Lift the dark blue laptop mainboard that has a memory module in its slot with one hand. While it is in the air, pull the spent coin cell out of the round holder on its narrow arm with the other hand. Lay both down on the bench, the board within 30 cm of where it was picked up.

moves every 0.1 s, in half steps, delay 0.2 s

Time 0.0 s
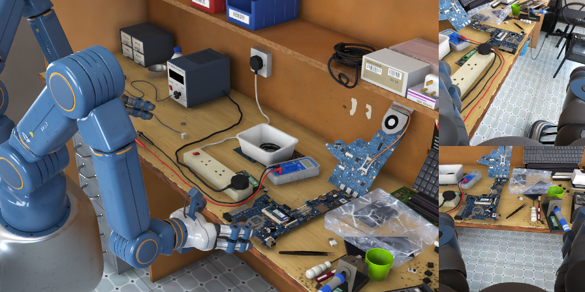C530 R500694502570527566567508426115t500428616i515570617m485570617e448603475 L439698625581529449450490414115t500572616i515429617m485429617e368610649

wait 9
Li500501500m500501500
R505502506495494496500t500505500i500494500m500494500 L504500495497498500500t500495500i500506500m500506500
R508504514491488491500t500511500i500488500m500488500 L509502489493496500500t500488500i500512500m500512500
R514506522486484488500t500511500i500489500m500489500 L514504485490494500500t500488500i500512500m500512500
R517506527484480484500t500510499i500490499m500490499 L517506483487492499500t500489499i500511499m500511499
R518506529482478481500t500510499i500490499m500490499 L519506479484492499500t500490499i500511499m500511499
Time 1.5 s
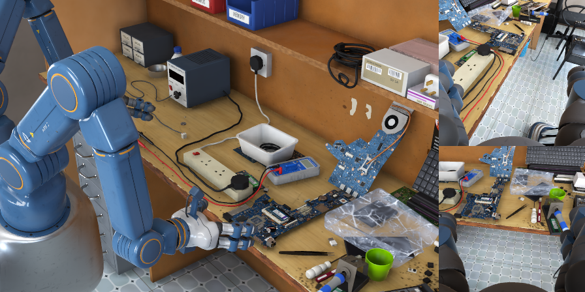C530 R501695504567528569571502430105t500435617i515562618m485562618e450604475 L440699623582527450452487413105t500565617i515438618m485438618e369612650

R519506530480476482500t500511500i500489500m500489500 L521506475484490499500t500489500i500511500m500511500
R519508530480476482500t500511499i500488498m500488498 L525506472483488500500t500488500i500512500m500512500
R519508530480476482500t500510498i500492498m500492498 L525508472482488498500t500488500i500512500m500512500
R519508530480476482500t500507500i500494500m500494500 L525508472482490498500t500488500i500512500m500512500
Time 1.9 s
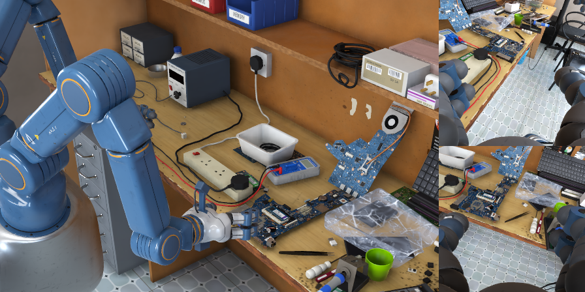C530 R506696511558530576581482444082t500447616i515551617m485551617e453606477 L445700618586521453458477412080t500553616i515450617m485450617e373617653

R519506530480476482500t500502500i500497499m500497499 L523508474482490498500t500498500i500502500m500502500
R519506530480476482500t500503500i500497500m500497500 L525508472482488498500t500489498i500509499m500509499
R519508530480476480500t500512497i500490498m500490498 L525508472483488500500t500496500i500504500m500504500
R519508530482476481500t500501498i500499498m500499498 L525506472483490500500t500492499i500507499m500507499
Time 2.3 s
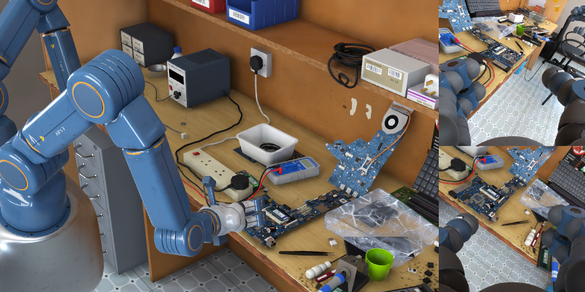C530 R510698518548534581586464464067t500454615i515544616m485544616e456607479 L450702612590514458465465413061t500543616i515459617m485459617e379625655

R519508530480476482500t500503499i500497499m500497499 L525506472482490498500t500484495i500514496m500514496
R518506532480476482500t500509497i500492498m500492498 L525508472482488498500t500501500i500500501m500500501
R518506532480476482500t500498499i500502500m500502500 L523508474482488498500t500504501i500497501m500497501
R519506530480476482500 L523506471482490498500
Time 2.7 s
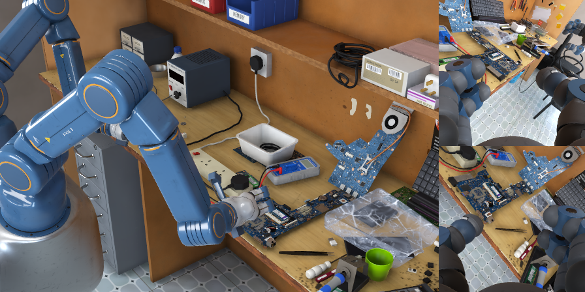C530 R514700525538540583584448487058t500459614i515540615m485540615e460609482 L456704606593508464472453416039t500531614i515469616m485469616e386633657

R519508530480476482500 L525508472482490498500
R519508530482476481500 L525508472483488500500
R519506530482478481500 L525506472483488500500
R519506530479478481500 L525506472482488498500
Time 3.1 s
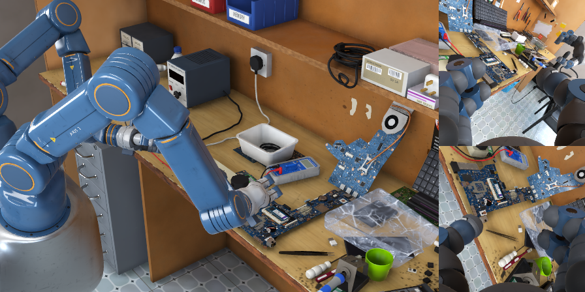C530 R519702532528548583576436511060t500458613i515541615m485541615e463610486 L461706600596502472478442421050t500537616i515464617m485464617e393642656

R518506532479476481500 L525508472482488498500
R519506530480476482500 L525508472480490500500
R519508530480476482500 L523508471480490500500
R519508530482476481500 L523506471482488498500
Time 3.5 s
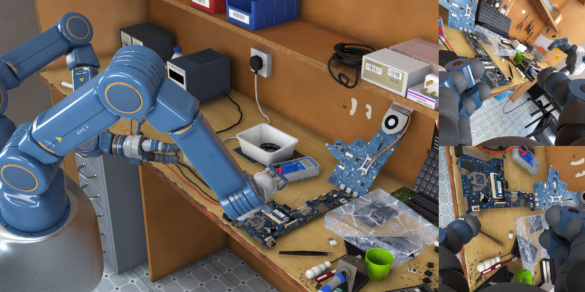C530 R523703539521557579562429534062t500457613i515541615m485541615e466610491 L467707594598499480485432429051t500538616i515464617m485464617e400652654

R518506532482476481500 L525506472483488500500
R519506530480476482500 L525508472483490500500
R519506530480478482500 L525508472482490498500
R518508532480478482500 L525508472482488498500
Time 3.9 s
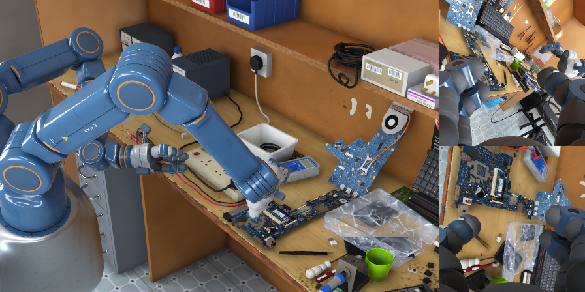C530 R528705546516566573543429555062t500457613i515542615m485542615e469612497 L473709588599496489490422438051t500538616i515464617m485464617e407662650

R518508532480476482500 L525508472482488498500
R519506530479476481500 L525506472482490498500
R519506530480476480500 L525506472482490498500e519544474
R519506530482476481500 L523506471483490500500e516550471
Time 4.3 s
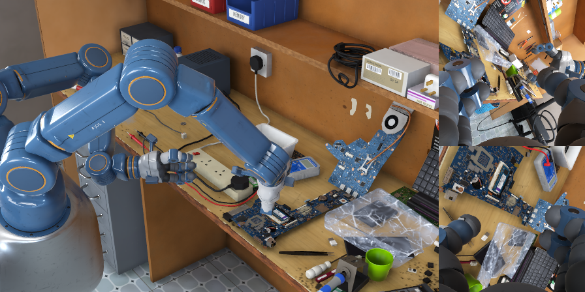C530 R532707553513575565522434572062t500457613i515542615m485542615e471613504 L479711582600494499494414449051t500538616i515464617m485464617e412672645

R518508532480476482500 L522508472483488500500e518544470
R518508532480476482500 L523508474482488498500
R518506532480476482500 L525506472482490498500
R518506532480476482500 L525506470482490498500
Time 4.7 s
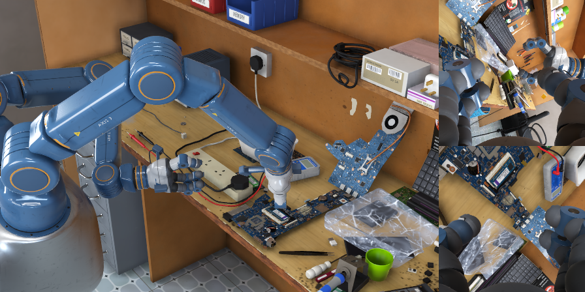C530 R536709560513582555499444583062t500457613i515542615m485542615e473614512 L484713576600494508497408461051t500538616i515464617m485464617e416682638

R519506530480478480500 L525508472482488498500
R519508530480478480500 L525508472483490500500
R518508532480476482500 L523506474483490500500
R518506532480476482500 L523508474482490498500
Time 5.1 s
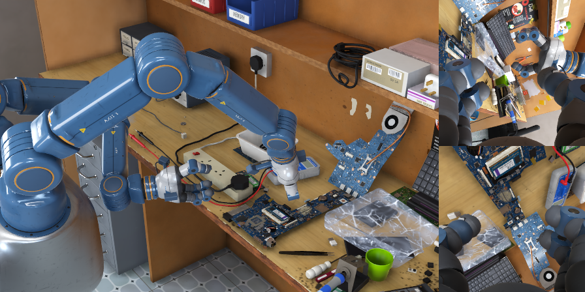C530 R541710567516588545476459588062t500457613i515542615m485542615e474616522 L490714569598495517499403475051t500538616i515464617m485464617e420689629

R518508532482476481500 L523510474482490498500
R518510532482476481500 L520514476484490499500
R517518530480478482500 L516520478486492501500
R516534526481480484500 L516524481488492501500
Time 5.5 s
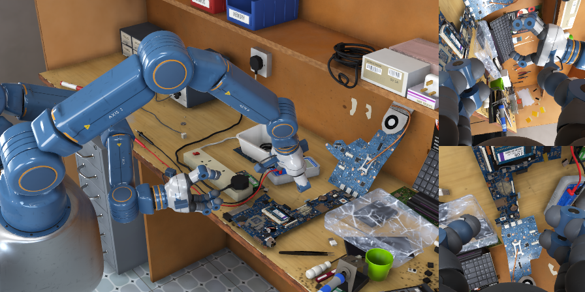C530 R545712574520591535455477586062t500457613i515542615m485542615e475619531 L495717564597497525500401488051t500538616i515464617m485464617e422696620

R514550522486484488500 L516524484490494500500
R508556514491490491500 L513520483490494500500
R503548508495494494500 L511516487492496499500
R501526502 L504510492494498499500
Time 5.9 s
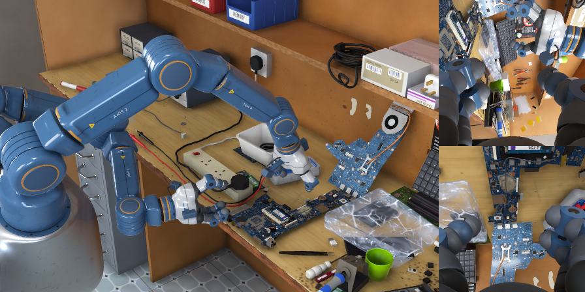C530 R548721579526593527442493581062t500457613i515542615m485542615e477626539 L499722560595499531500400497051t500538616i515464617m485464617e423701612

R500508500
R498500501500500500500
hold
R500500500 L500500500
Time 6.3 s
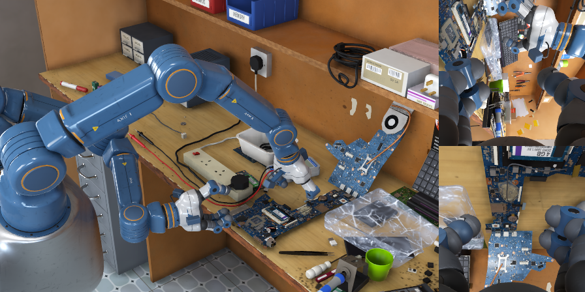C530 R548726580527593526440495580062t500457613i515542615m485542615e478629540 L500724558595500532500400501051t500538616i515464617m485464617e423702610

R499510498e498510504 L500510500e500510500
R499526498e498526504 L500526500e500528500
R500540500e498540501 L499540498e500542500
R500544500e500544500 L500546500e499546498
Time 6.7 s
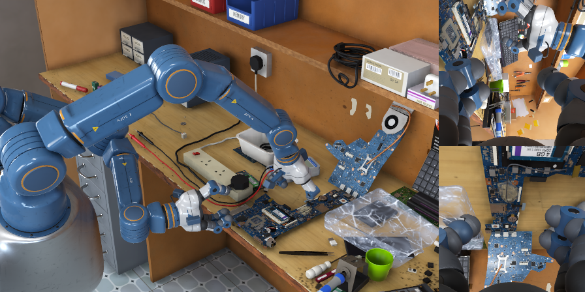C530 R548728580527593526440495580062t500457613i515542615m485542615e477632541 L500725558595500532500400500051t500538616i515464617m485464617e423705610

R499542498e500542500 L500544500e499542498
R499534498e499536498 L499534498e501536502
R500518500e499522498 L499516498e501522502
hold
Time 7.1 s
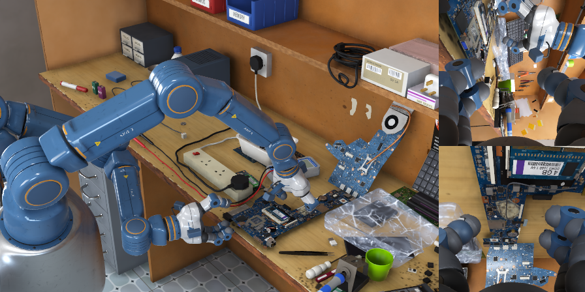C530 R548738580527593526440495580062t500457613i515542615m485542615e477641540 L500735559595500532500400500051t500538616i515464617m485464617e423714610

hold
hold
hold
R511502505495498506500 L509516496e507496485
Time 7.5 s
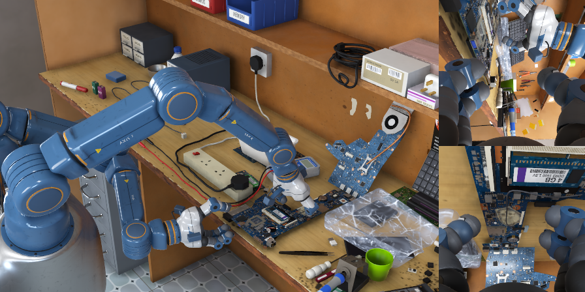C530 R548739580527593526440495580062t500457613i515542615m485542615e477642540 L500736558595500532500400500051t500538616i515464617m485464617e423715611

R523502511489498513500 L516532491503498500500e513492473
R529506513489498515500 L513540493e513492471
R527510510489498515500 L505540496e511494477
R520518508491500511500 L502536499e509494481
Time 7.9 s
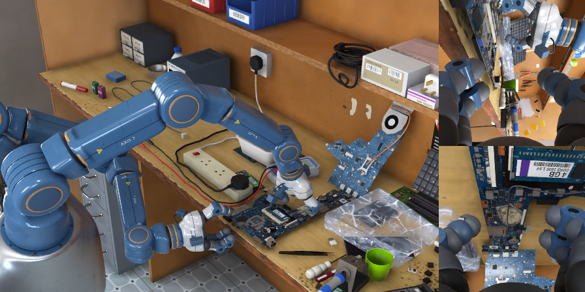C530 R552739582521595522439495579062t500457613i515542615m485542615e479650545 L502741557594500533500400499051t500538616i515464617m485464617e425714606

R513528508494500509500 L499530498e506496484
R508530504496500505500 L500524500e505496486
R503526500 L499520498e503498488
R499514498 L500512500e503498493
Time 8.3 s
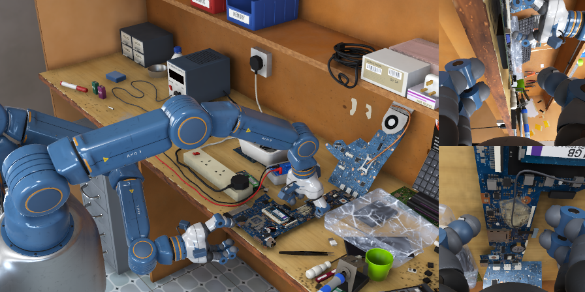C530 R556744583512598516439495579062t500457613i515542615m485542615e482666548 L503749557594500533500400499051t500538616i515464617m485464617e427713602

L499502498
L500500500
Rt500503498i500498498m500498498
Rt500505497i500496497m500495497
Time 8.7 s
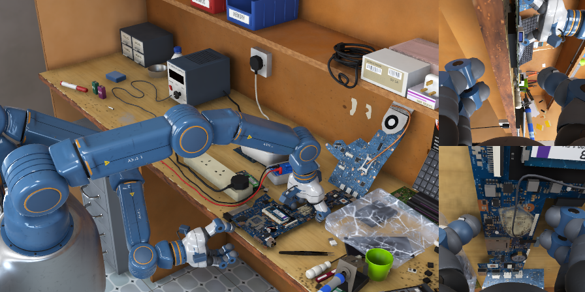C530 R556746583513598515439496579062t500457612i515542615m485542615e482666548 L503751557594500533500400499051t500538616i515464617m485464617e427712601

Rt500505497i500496497m500495497
Rt500505497i500496497m500495497
Rt500501500i500500499m500499500
Rt500503499i500498499m500498499
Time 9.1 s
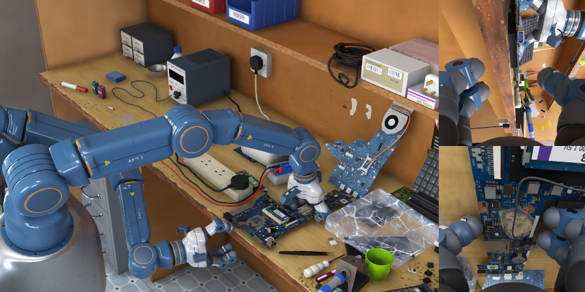C530 R556747583513598515439495579055t500461610i515538612m485538612e482667548 L503751557594500533500400499051t500538616i515464617m485464617e427712602

Rt500506498i500496499m500496499
Rt500507498i500494499m500495499
Rt500507498m500496499
Rt500506498m500496499
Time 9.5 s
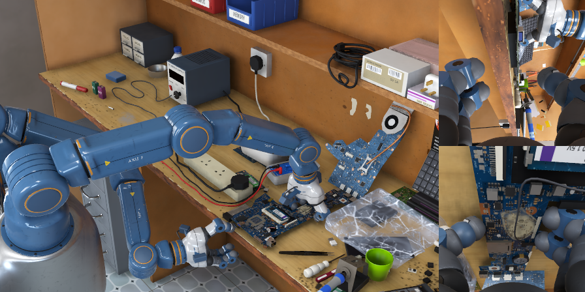C530 R556747583512598516439495579051t500463609i515537611m485535611e482667548 L503751557594500533500400499051t500538616i515464617m485464617e427712602

R500500500t500503499i500496499m500499499
Rt500502499i500497499
Rt500503499i500496498m500498499
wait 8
R499500498
R490500493
R478500484
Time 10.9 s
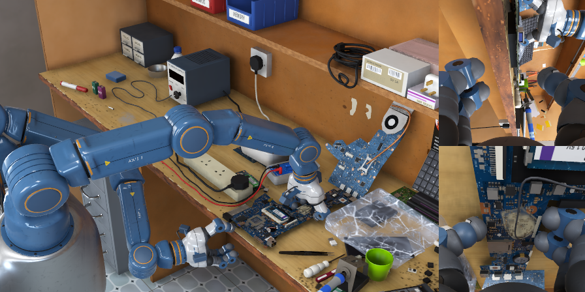C530 R556747583512598515439495579049t500464608i515537610m485535610e482667548 L503751557594500533500400499051t500538616i515464617m485464617e427712602

R466500473500498500500
R458502469
R455502468
R455502468
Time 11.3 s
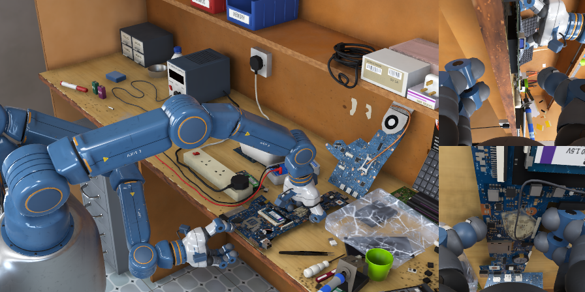C530 R551747579513598516439495579049t500464608i515537610m485535610e480654545 L503751557594500533500400499051t500538616i515464617m485464617e427712602

R459502470501498502500
R465502476
R473502480498498501500
R479502485
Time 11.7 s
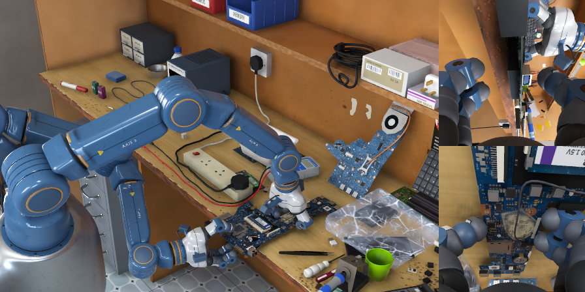C530 R542747573513598516438495579049t500464608i514537610m485535610e478645541 L503751557594500533500400499051t500538616i515464617m485464617e427712602

R489502491
hold
hold
hold
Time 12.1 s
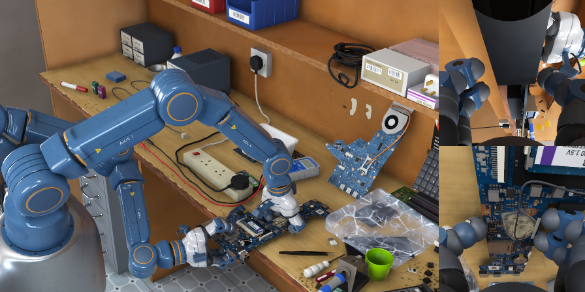C530 R538747570512598516438495578049t500464608i514537610m485535610e478642540 L503751557594500533500400499051t500538616i515464617m485464617e427712602

L506498501t500497500i500503500m500503500
L512498503t500495500i500505500m500505500
hold
Lt500495500i500505500m500505500
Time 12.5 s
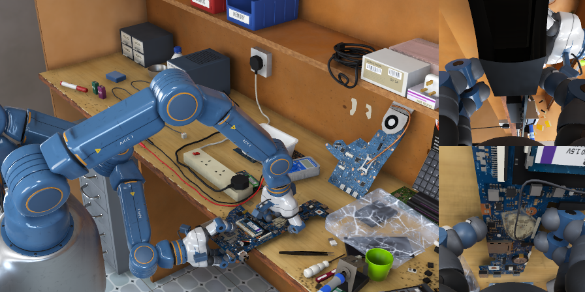C530 R538747570512598516438495578049t500464608i515537610m485535610e478642540 L504751557594500533500400499048t500536616i515466617m485466617e427712601

Lt500495500i500505500m500505500
Lt500495500i500505500m500505500
Lt500495500i500505500m500505500
Rt500502499i501497499 Lt500495500i500505500m500505500
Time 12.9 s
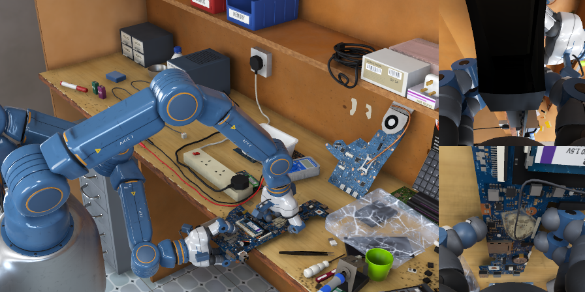C530 R538747570512598516438495578049t500464608i515537610m485535610e478642540 L504751558594500533500400499037t500530616i515471617m485471617e427712601

Rt500501500i500499500m500499500 Lt500495500i500505500m500505500
Rt500499500i500501500m500501500 Lt500495500i500505500m500505500
Rt500498501i500501501m500502501 Lt500495500i500505500m500505500
Ri500502502m500503502 Lt500495500i500505500m500505500
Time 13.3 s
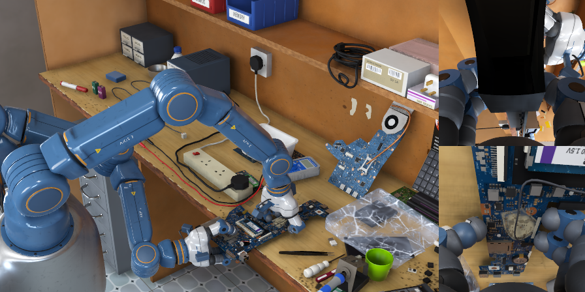C530 R538747570512598516438495578050t500464608i515538610m485535610e478642540 L504751558594500533500400499027t500525616i515476618m485476618e427712601

Rt500497502i500503502 Lt500495500i500505500m500505500
Rt500496503i500504503m500505503 Lt500495500i500506500m500506500
Rt500495503i500504503m500505503 Lt500501500i500506500m500506500
Ri500502502m500503502 L500500500t500501500i500506500m500506500
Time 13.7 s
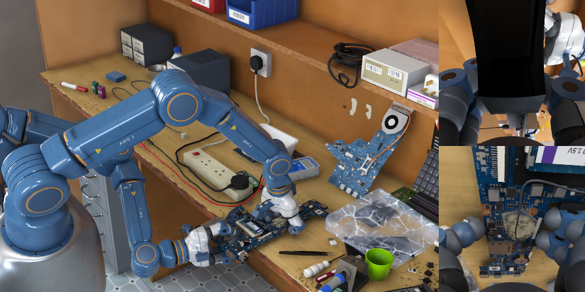C530 R538747570512598516438495578055t500462609i515540612m485538612e478642540 L504751558594500533500400499017t500521616i515481618m485481618e427712601

Rt500496502m500499500 Li500507502m500507502
Rm500499499 Li500507502m500507502
Li500508500m500508500
Li500506499m500508498
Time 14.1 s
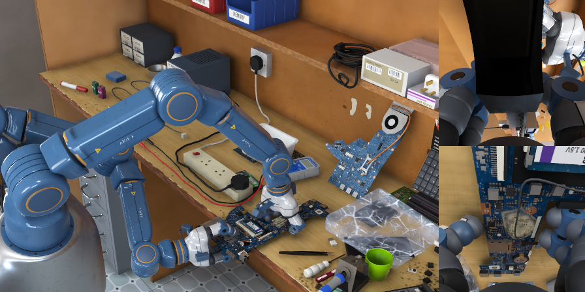C530 R538746570512598515438495578059t500459611i515542614m485540614e478642540 L504751558594500533500400499013t500522616i515486621m485486620e427712601

Rt500497501 Lt500494498i500507497m500506497
Lt500485491i500514491m500512492
Rt500496501i500500499 Lt500477484i500521485m500518487
Lt500476482i500523483m500520485
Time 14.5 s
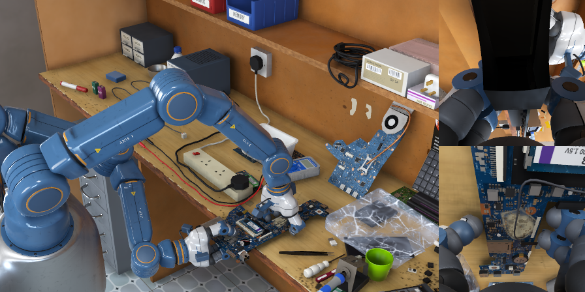C530 R538746570512598515438496578059t500459611i515542614m485540613e478642540 L504751558594500533500400499008t500521616i515489621m485491620e427712601

Lt500478484
Ri500499499 L502496499
Ri500499500
hold
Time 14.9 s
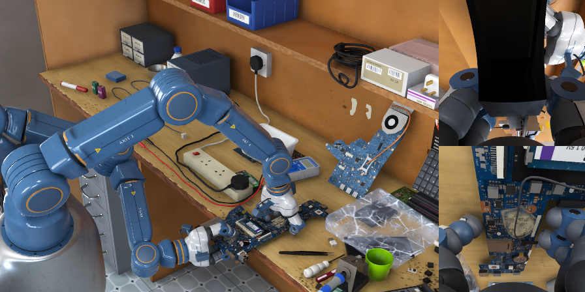C530 R538746570512598515438496578060t500459612i515542613m486540613e477642540 L504751558594500533501400500007t500519615i515489620m485491619e427712601

hold
R502474499
R502442499
R500418503502494499500t500499500e477452495 L497498500
R495414504498486497500t500504498i501496498m499498498 L497496500
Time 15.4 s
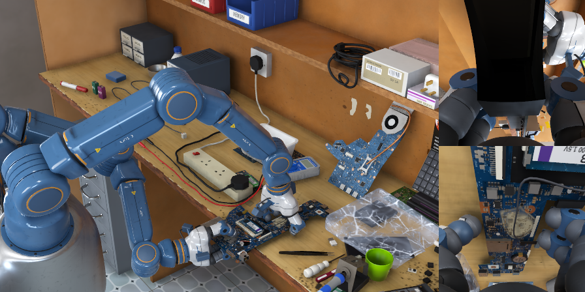C530 R539743570512598515438495578062t500456612i515541613m485540613e476638539 L505751558594501533501400500007t500519615i515489620m485491619e427712602

R495436506495476494500t500510496i501491496m499492496 L498492501
R494466509493468493500t500513496i500487496m499489496 L500484500
R495480511493464493500t500512497i500488497m500489497 L497476500500500497500
R494482512494464492500t500510498i500490499m500490499 L494470499504502495500
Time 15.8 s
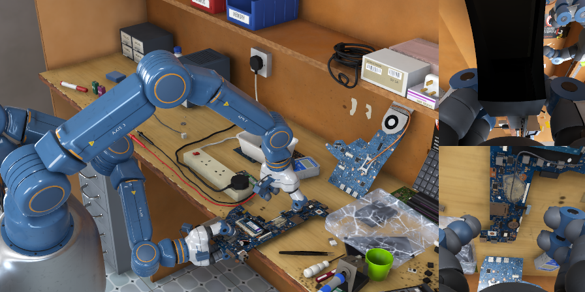C530 R538728571513598515428499569052t500461610i515536611m485536611e471630539 L504750558594501533501400500007t500519615i515489620m485491619e427711602

R493482510494464492500t500511499i500488499m500488499 L487468499506502491500
R493482510493464490500t500504499i500498499m500499499 L480472500506504488500
R494482509491464491500t500508496i500494497m500494497 L478480501509504486500
R494482509493466493500t500503500i500496500m500496500 L477488502509504486500
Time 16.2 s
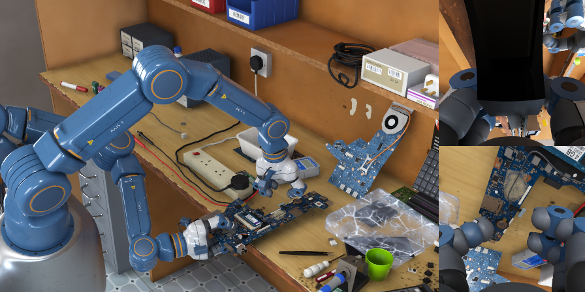C530 R536724574515598514412507546028t500474608i515524610m485524609e470627538 L502744557595496532496400497007t500519615i515489620m485491619e428709605

R494482509494466492500t500504501m500496501 L477490499509506486500
R493482510494464492500t500503502m500497502 L478492501509504486500
R493482510493464490500t500503499i500498499m500498499 L481492501508504487500
R493482510491466491500t500510493i500492495m500492495 L483494500509504489500
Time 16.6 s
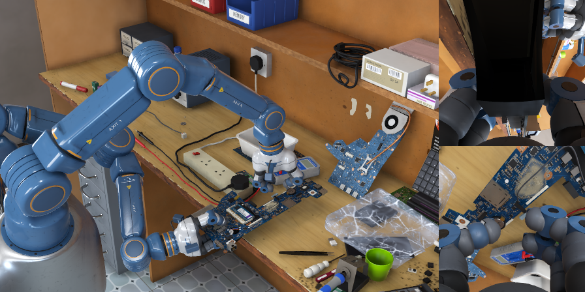C530 R535720576518597513403515520020t500478607i515521609m485521609e468625537 L497741558595484527486401491007t500519615i515489620m485491619e428708606

R494482509493466493500t500502499i500498499m500498499 L483494500507502490500
R494482509494464492500t500505497i500496498m500495498 L484494499507502490500
R494482509494466492500t500496504i500502503m500502503 L486494501506504491500
R493482510494468492500t500496503m500502502 L488494501506502491500
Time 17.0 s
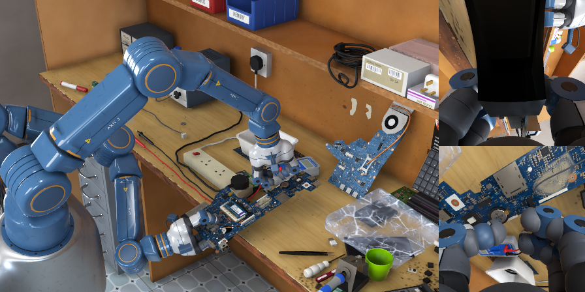C530 R534716578521597513403522492010t500484605i515516607m485517607e467623535 L494740558594476524479403486007t500519615i515489620m485491619e428708606

R493486510493470493500 L488496501504502492500
R495488506494474495500 L490496500504502495500e496506505
R496488505496478495500i500501500 L493496500504502495500e493512507
R498490504496484495500 L494496499504500495500e492512506
